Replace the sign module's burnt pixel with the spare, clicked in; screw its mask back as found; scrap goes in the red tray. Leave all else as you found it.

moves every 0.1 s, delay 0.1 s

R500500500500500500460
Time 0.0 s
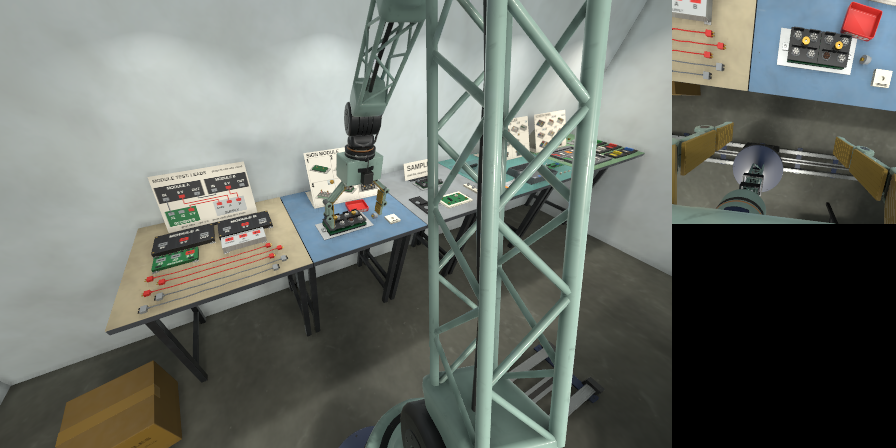C538 R520625420500600500591500540176e532457338

R500501503500503500460
R501502508500506500460
R501505518500512500460
R502508527500519500460
R502511536500526500460
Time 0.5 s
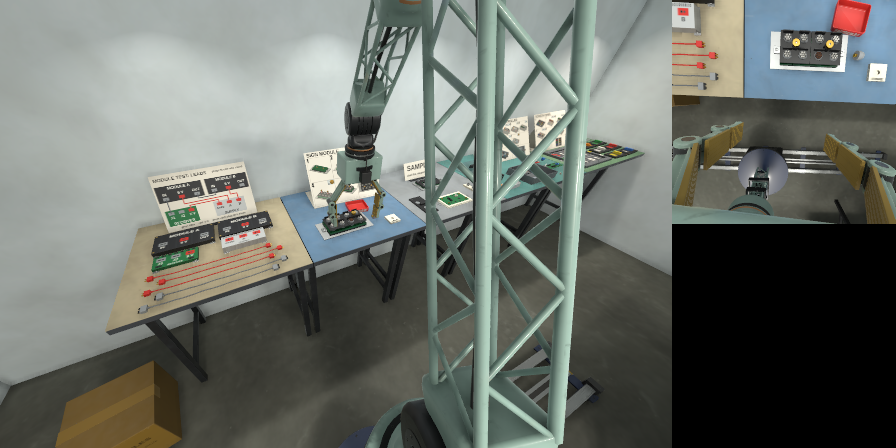C538 R520626426500600500596500528142e532459341

R503512542500531500460
R503513546501534500460
R502515548501535500460
R502515548502535500460
R503515548502535499460
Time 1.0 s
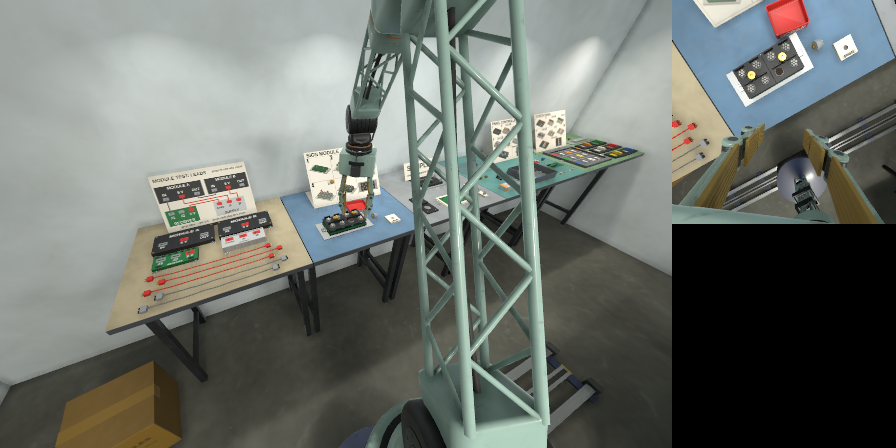C538 R521633448500600498595500470070e532470359

R504516547502535499468
R503517548503536500500
R503519547503536500500
R502520546503535500500
R502523545503534499500
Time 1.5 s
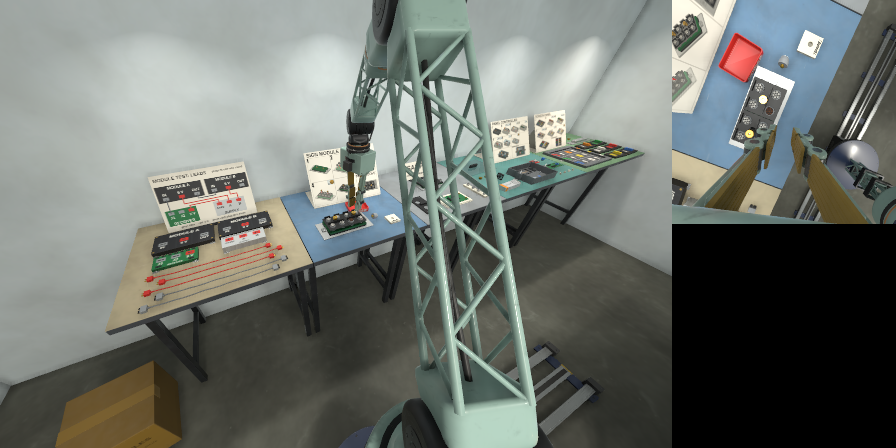C538 R524641472500600498558498418031e532486378

R502525541502533499500
R502525533503529500500
R502524524503524500500
R501518514503517500500
R500514507503510500500
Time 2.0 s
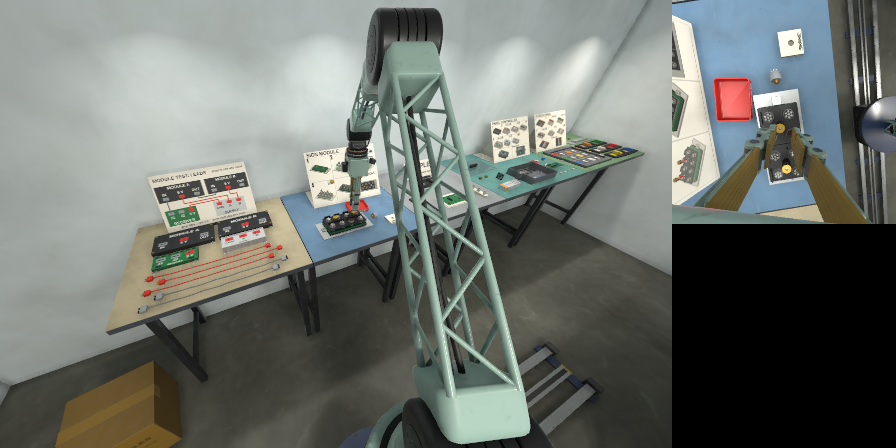C538 R525654490500600498509498400031e533503393

R500510502502505500500
R500506500
R500504501
hold
hold
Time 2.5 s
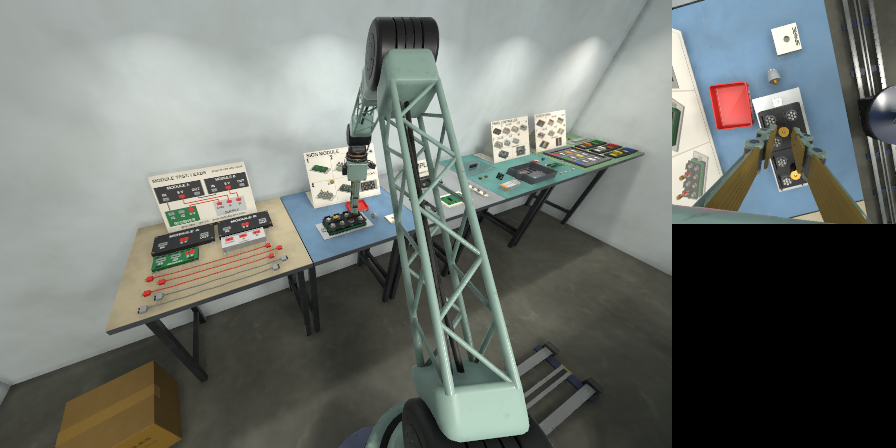C538 R525658491500600499502499400031e533506395

hold
R500504500
R500508500
R500512500
R500512500
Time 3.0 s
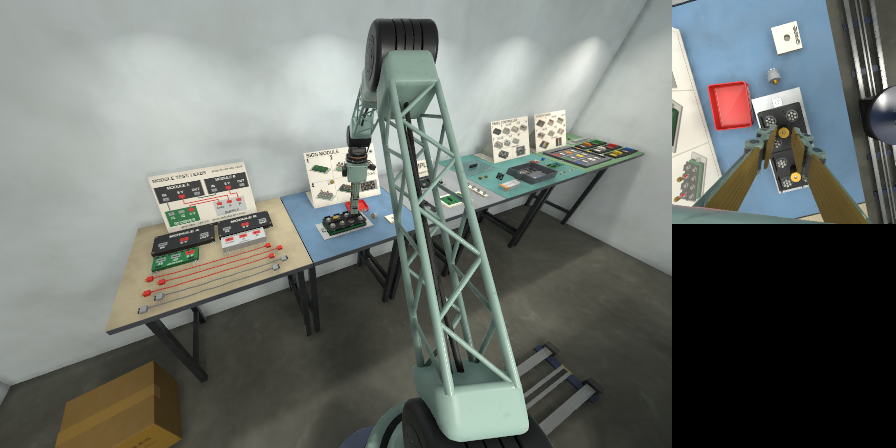C538 R525660491500600499502499400031e533506395

R500509500
R500506500
R500504500
hold
R500502500
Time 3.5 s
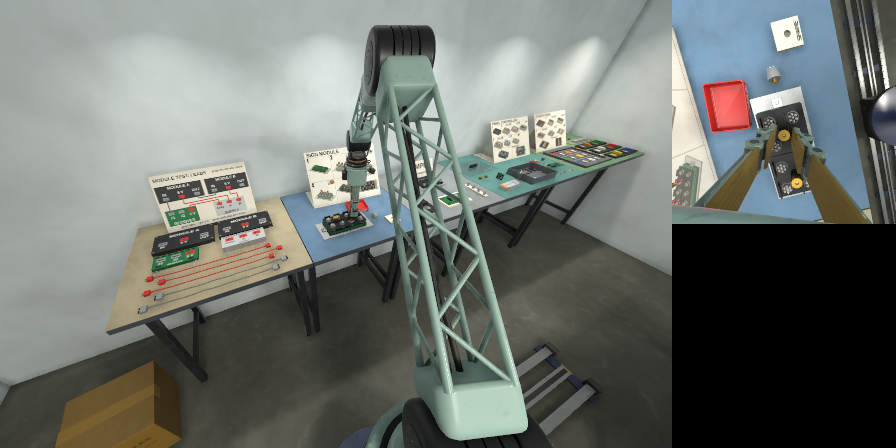C538 R525664491500600500502500400031e532509397

R500500500501500500469
hold
hold
hold
hold
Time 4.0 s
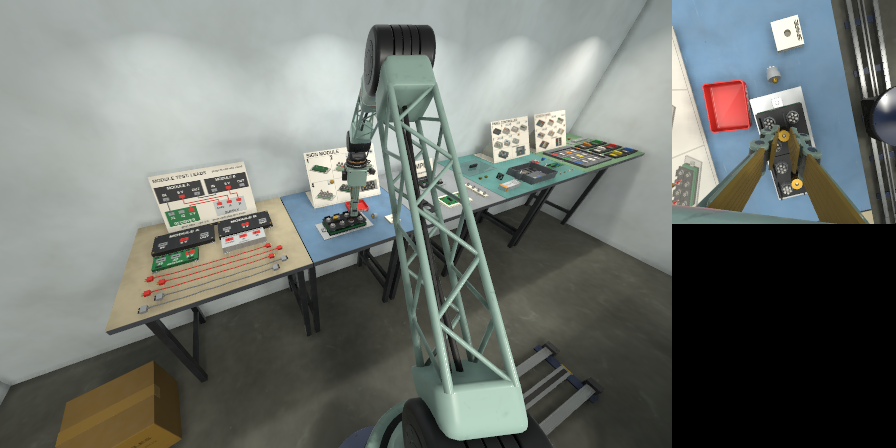C538 R525664491500600500502500400019e532508397

hold
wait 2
R500500500500483500500
R500500500500466500500
R500500500500458500500
R500500500500458500500
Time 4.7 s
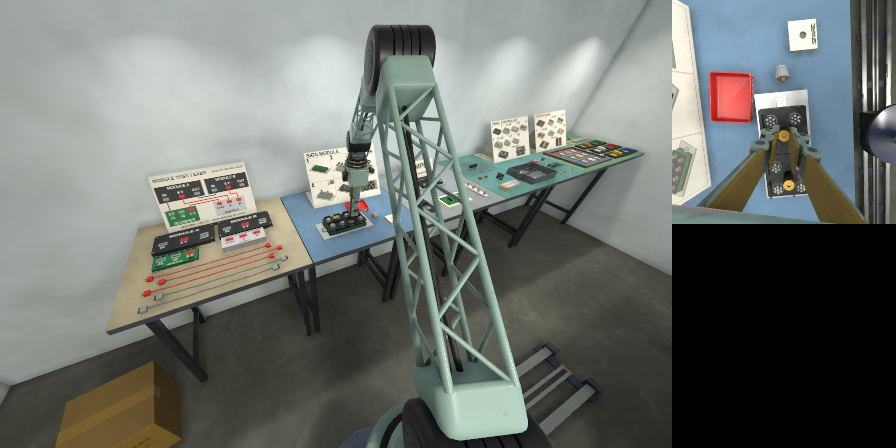C538 R525664491500600500526500403018e532508397

R500500500500458500500
R500500500500458500500
R500500500500458500500
R500500500500459500500
R500500500500459500500
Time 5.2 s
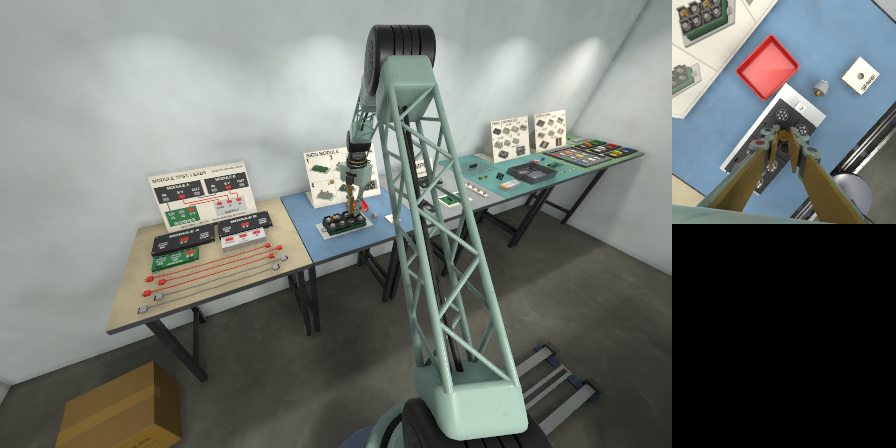C538 R525664491500600500586500449018e533508397

R500500500500458500500
R500500500500458500500
R500500500500458500500
R500500500500458500500
R500500500500459500500
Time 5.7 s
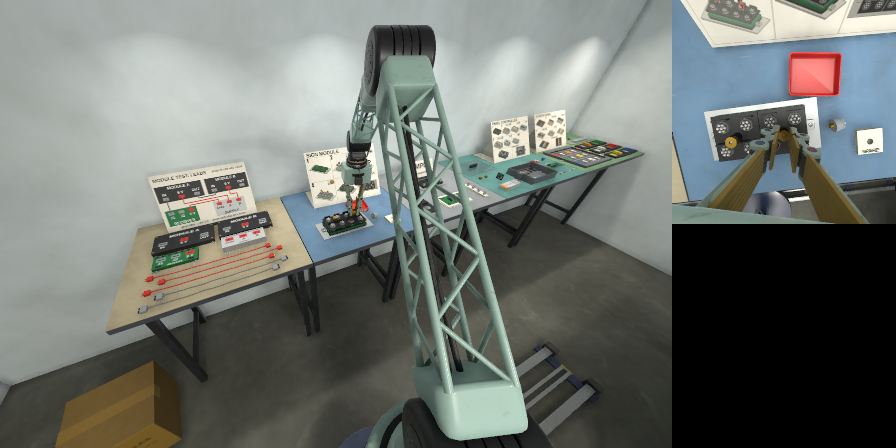C538 R525664491500600500597500522018e533508397

R500500500500459500500
R500500500500458500500
R500500500500458500500
R500500500500458500500
R500500500500458500500
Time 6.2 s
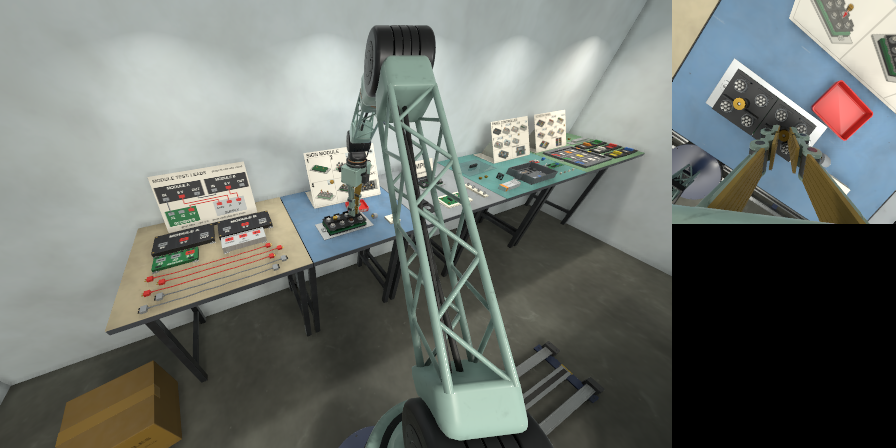C538 R525664491500600500555500584018e532509397

R500500500500458500500
R500500500500459500500
R500500500500459500500
R500500500500458500500
R500500500500458500500
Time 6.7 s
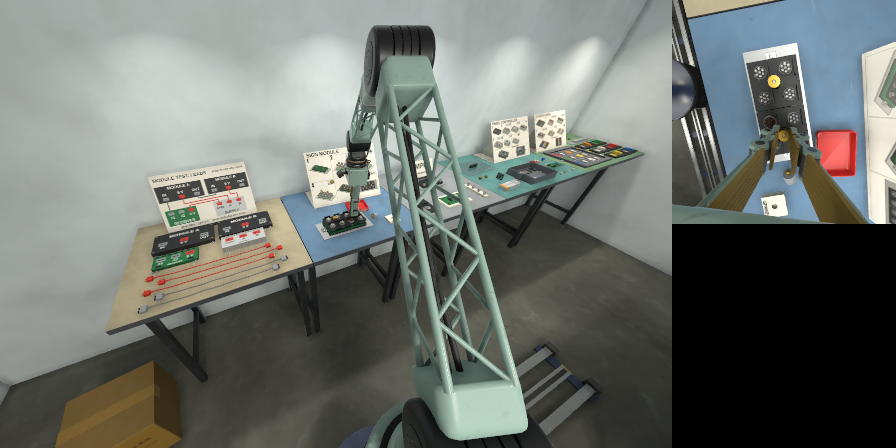C538 R525664491500600500482500598018e532509397

R500500500500458500500
R500500500500458500500
R500500500500459500500
R500500500500459500500
R500500500500466500511
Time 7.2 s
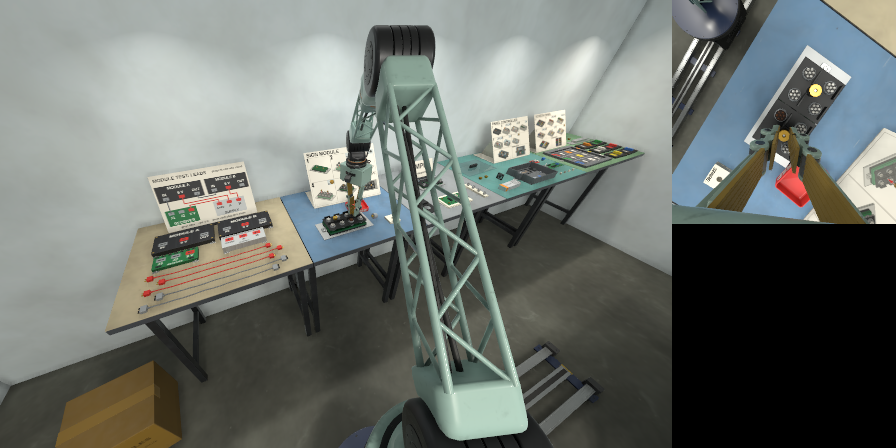C538 R525664491500600500419500558018e532509397

R500500500500482500500
R500500500500495500500
hold
hold
hold
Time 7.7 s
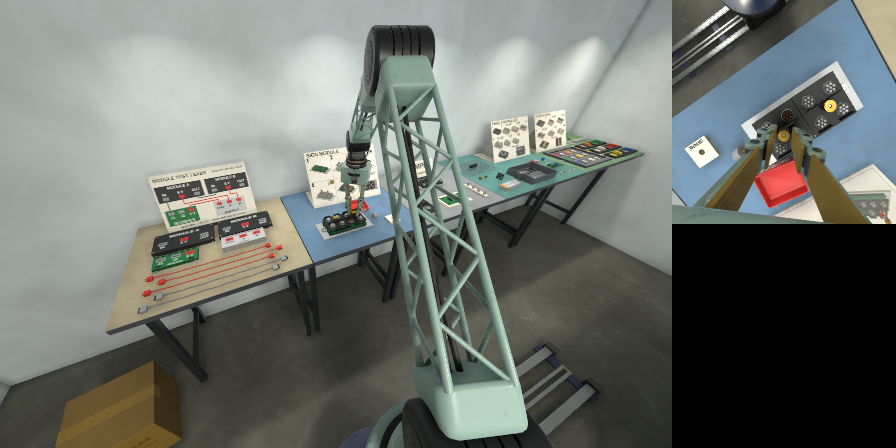C538 R525664491500600500405500530030e532508397

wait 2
R500500500500517500500
R500500500500534500500
R500500500500541500500
R500500500500541500500
R500500500500541500500
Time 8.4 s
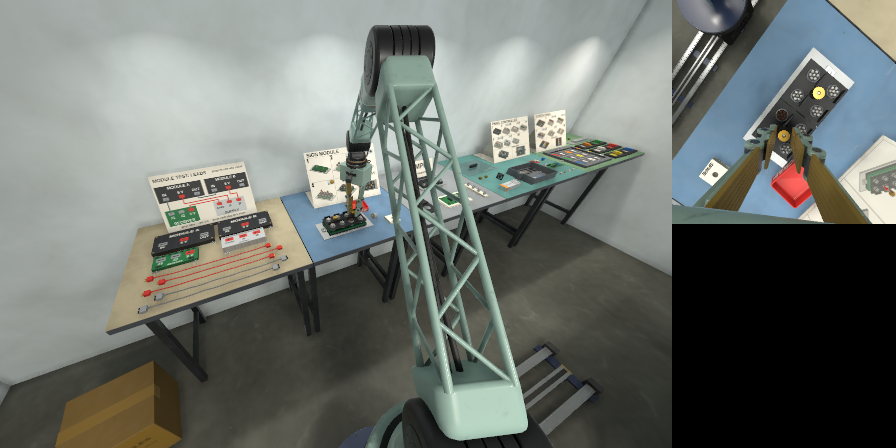C538 R525664491500600500423500564030e532509397

R500500500500541500500
R500500500500541500500
R500500500500541500500
R500500500500541500500
R500500500500541500500
